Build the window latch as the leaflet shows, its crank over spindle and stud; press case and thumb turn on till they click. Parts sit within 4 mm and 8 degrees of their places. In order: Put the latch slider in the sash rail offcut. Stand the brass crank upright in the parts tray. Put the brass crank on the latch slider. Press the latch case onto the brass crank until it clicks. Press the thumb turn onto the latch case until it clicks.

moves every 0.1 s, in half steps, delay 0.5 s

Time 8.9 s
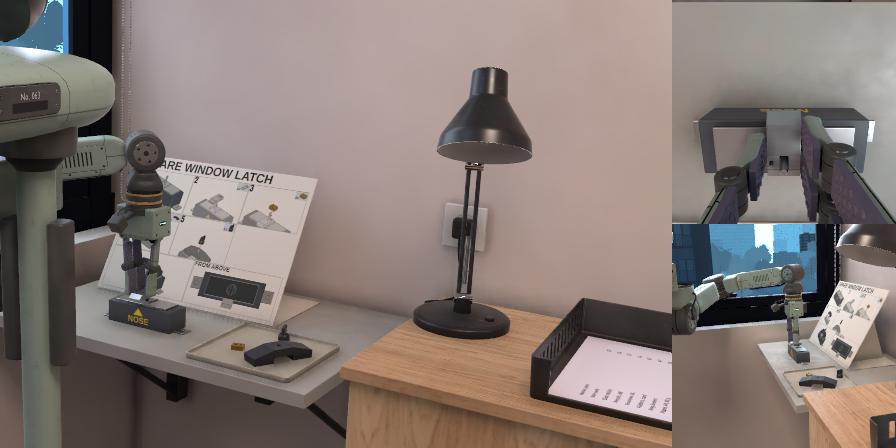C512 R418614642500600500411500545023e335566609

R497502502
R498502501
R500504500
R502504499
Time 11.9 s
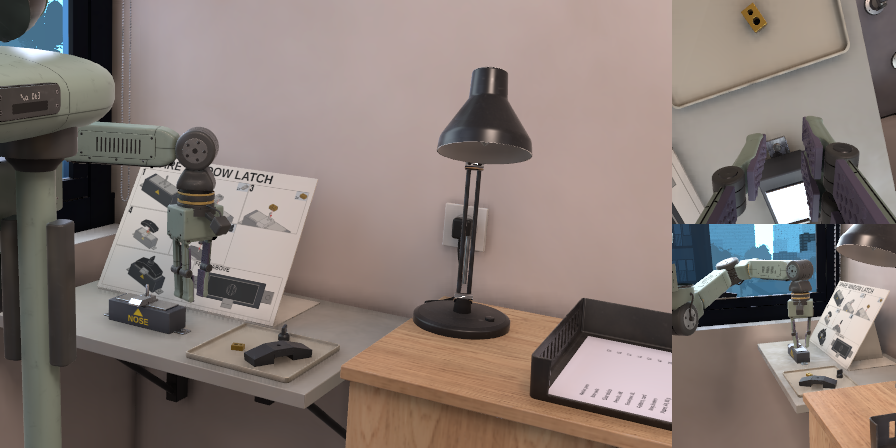C512 R449610624499600500448500415025e359550618

R515508493
hold
hold
hold
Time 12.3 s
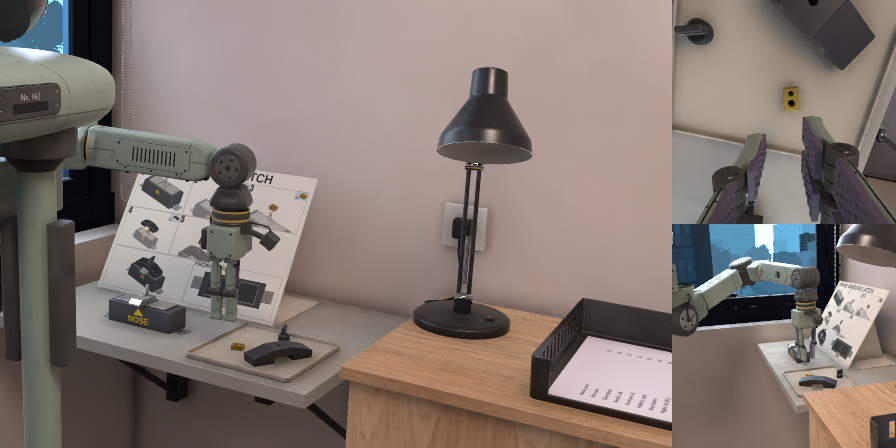C512 R462615617499600500480500402025e373549622

R500518500
R500534500
R500540500
R500534500
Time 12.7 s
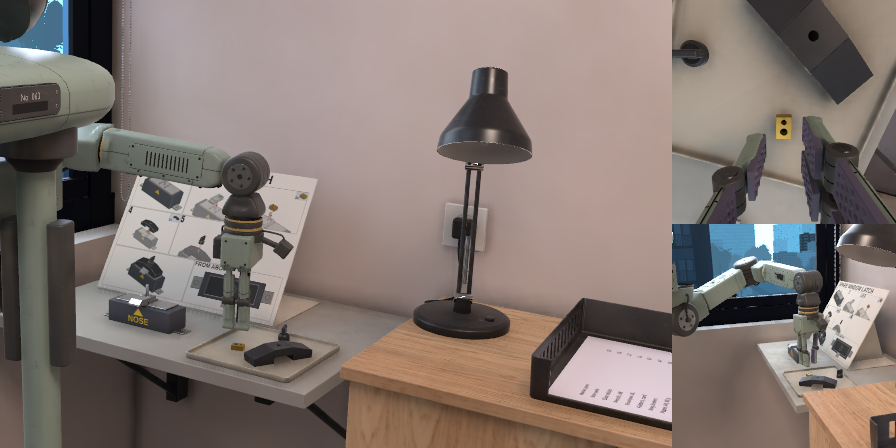C512 R465616615499600500483500401025e375549622

R499524498
R500514500
R500508500
hold
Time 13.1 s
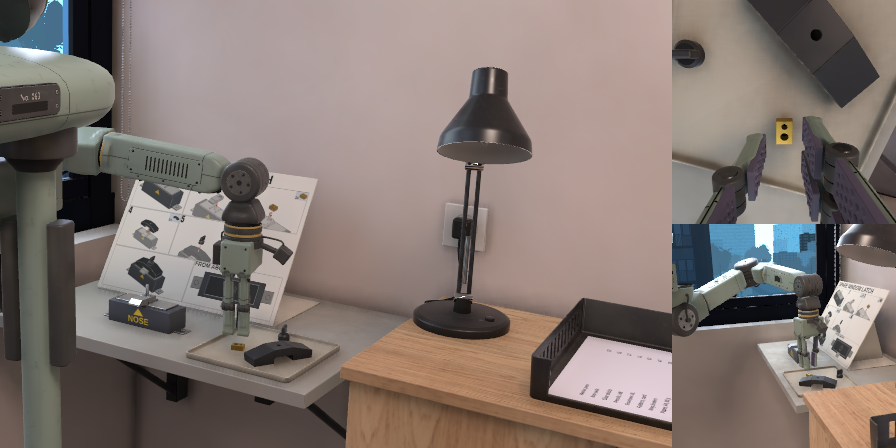C512 R465621615500600500483500401025e376552623

hold
hold
R500500500500500500474
hold
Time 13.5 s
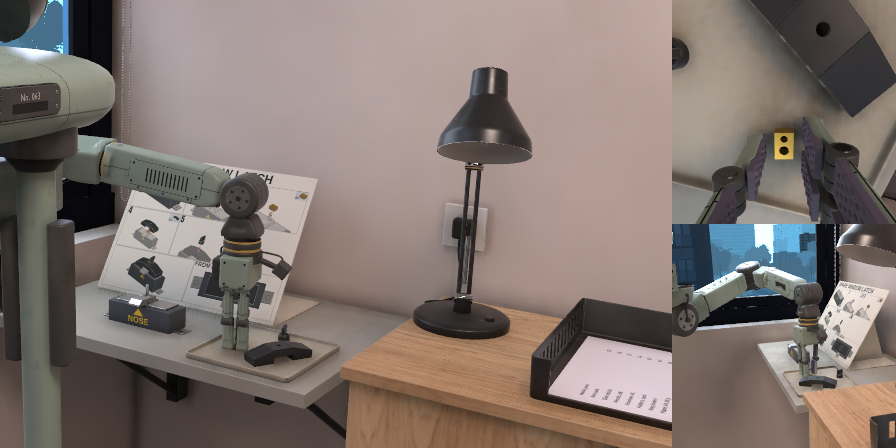C512 R465626615500600500483500401025e376554624

hold
hold
hold
hold
hold
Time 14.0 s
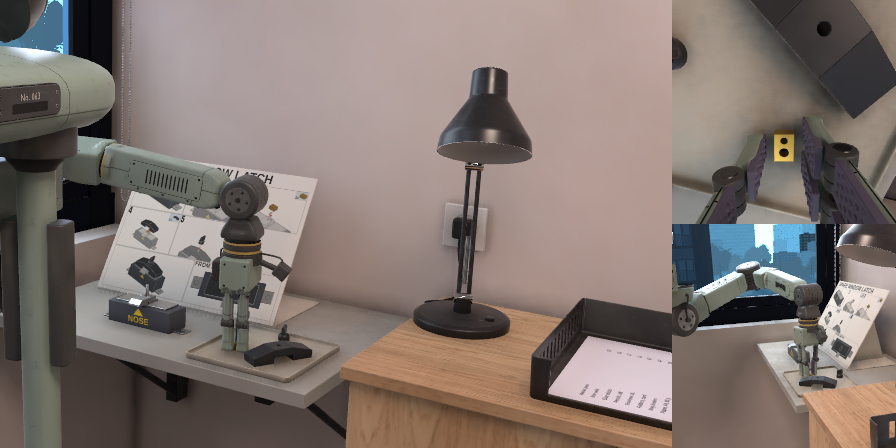C512 R465626615500600500483500401021e376554624

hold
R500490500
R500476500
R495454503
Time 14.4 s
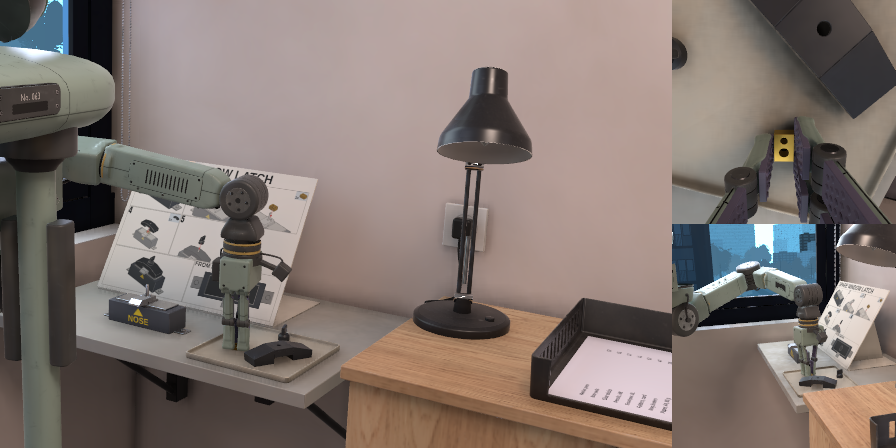C512 R465626615500600500483500401013e376554624

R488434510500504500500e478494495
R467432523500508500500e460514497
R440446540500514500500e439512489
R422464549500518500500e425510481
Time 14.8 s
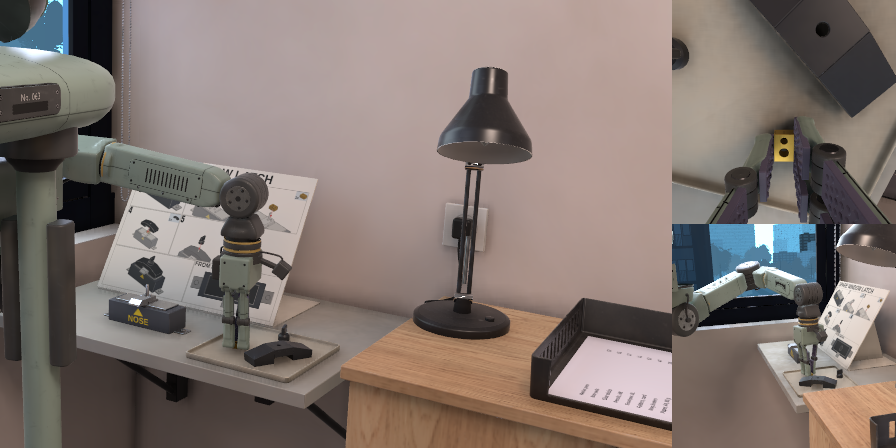C512 R465624615500600500483500401013e375552623

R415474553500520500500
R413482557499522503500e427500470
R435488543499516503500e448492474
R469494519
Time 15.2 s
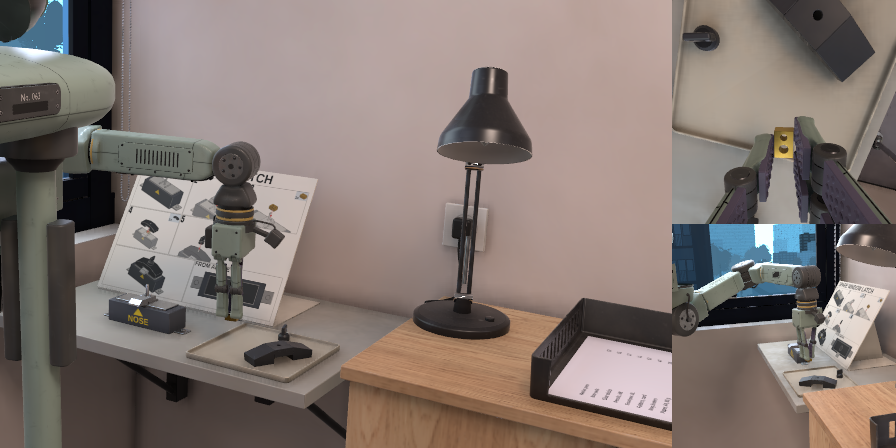C512 R455609621501600500475500403012e367553622

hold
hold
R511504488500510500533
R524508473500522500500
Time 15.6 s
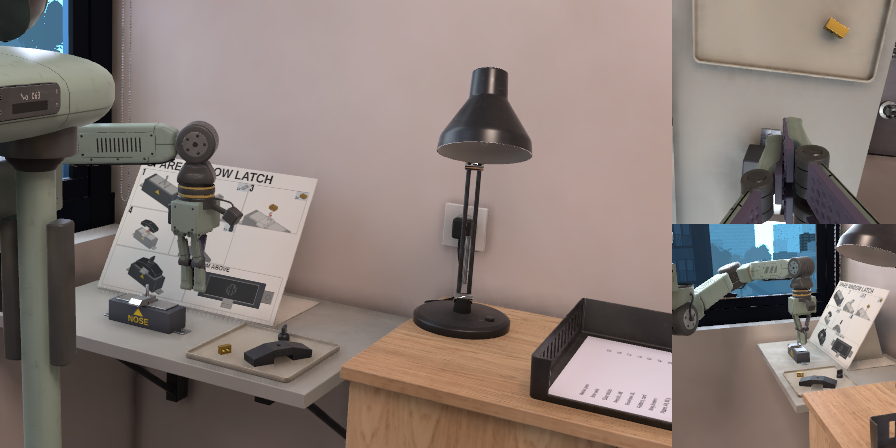C512 R439605631500600500463500407000e351554616

R542512455500534500500
R557518441500544500500
R564528432500548500500
R562534433500542500500
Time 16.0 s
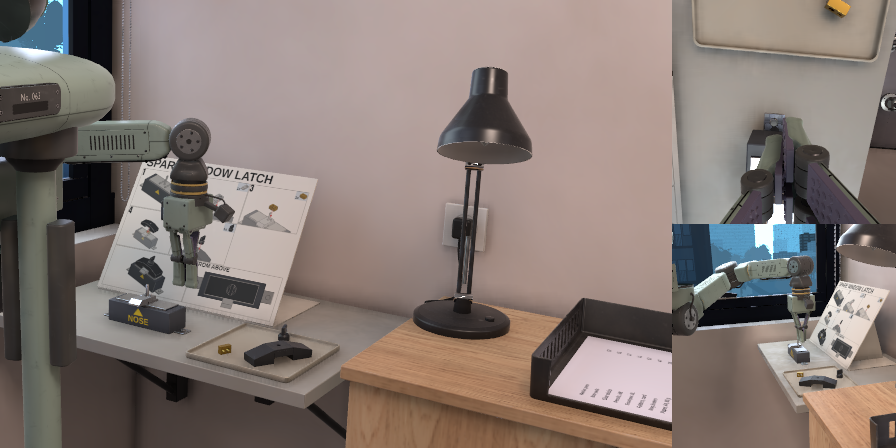C512 R440606631500600500460500408000e352554616

R550532445500530500500
R535526462500518500500
R520520476499510498500
R510510489499504498500
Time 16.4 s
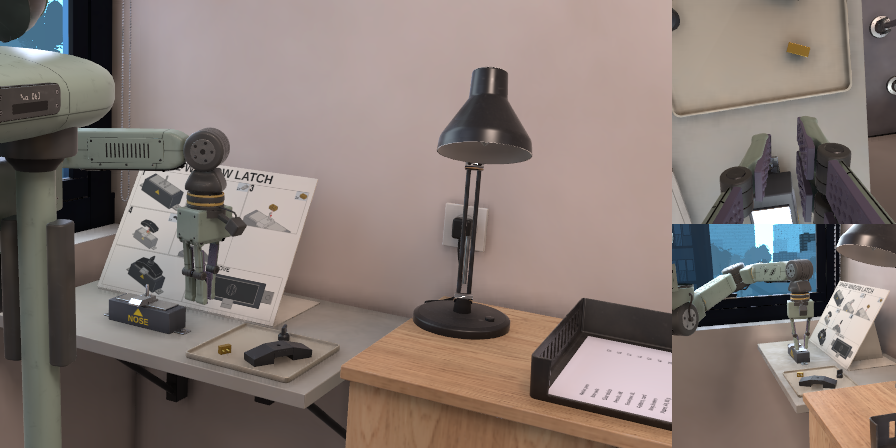C512 R452610619500600500434500425027e362556621

R505504497
R502500499
hold
hold
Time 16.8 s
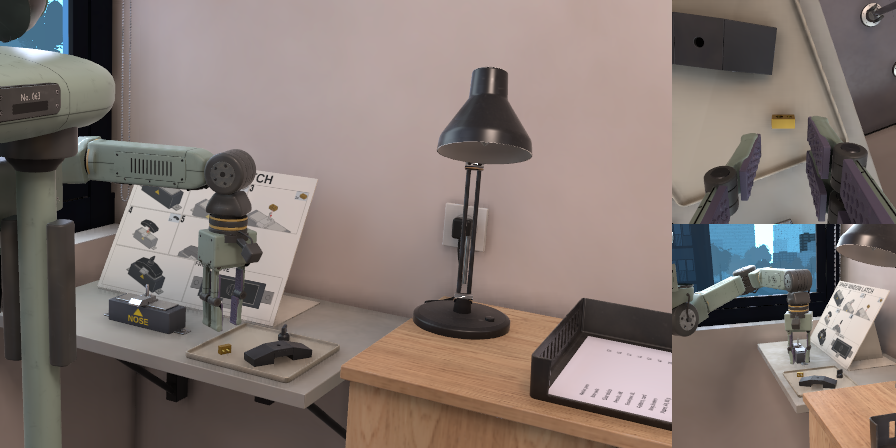C512 R460616609500600500423500437033e371558624

R502508499506500506500
R504516495514498510500
R506522491520496516500
R506526491523496518500
R505526497517498513500
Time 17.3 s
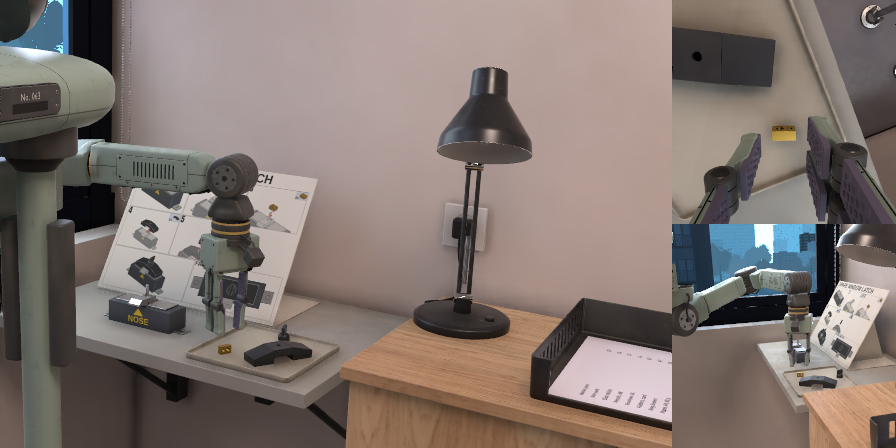C512 R461616609500600500422500437033e372558624

R501522502509500506500
R498518501
R498512501
hold
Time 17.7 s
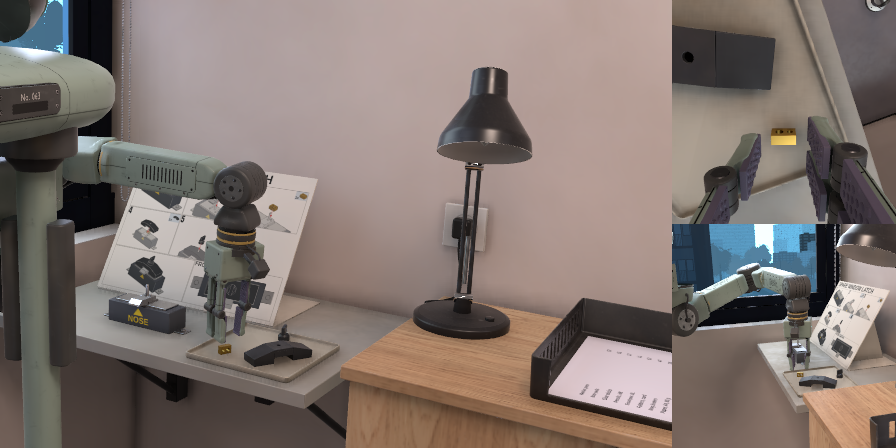C512 R462621607489598513424500435033e382552624

R498502501
hold
hold
hold
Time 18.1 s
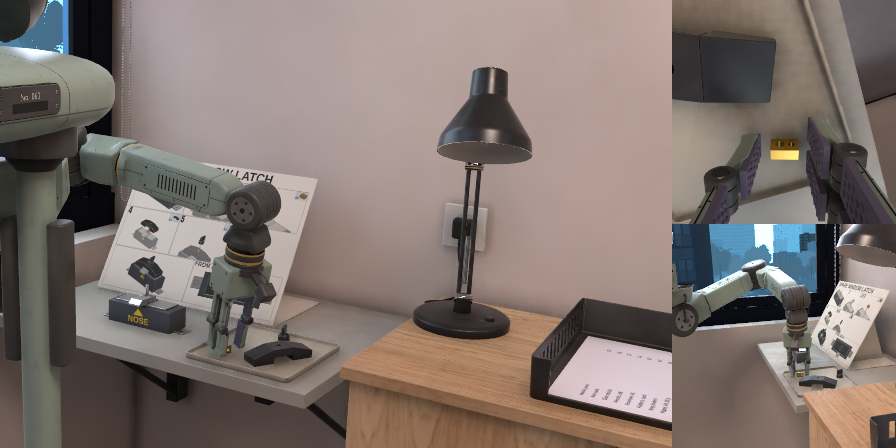C512 R462625607486597517424500435033e385553625

R502500499500500500483
hold
R500500500
hold
